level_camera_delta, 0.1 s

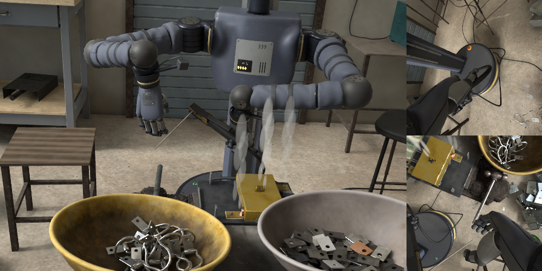R -78 526 1244, 24 69 68, -4 71 -70, 50, tips 15 14 124, 21 79 125, 4 79 125, -12 80 122, -28 82 109. L 138 672 1303, -35 91 -22, -49 -38 -78, 0, tips 63 -97 79, 22 -41 61, 5 -44 80, -12 -34 69, -29 -46 76. Base. Camera 1296, 3 42 91, 100 -6 0

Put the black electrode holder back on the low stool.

R522527527517513509501t500500500i500500500m500500500r500500500l500500500 L492542486490515498500t502502501i500499497m500500495r500500496l500500499 B500500500
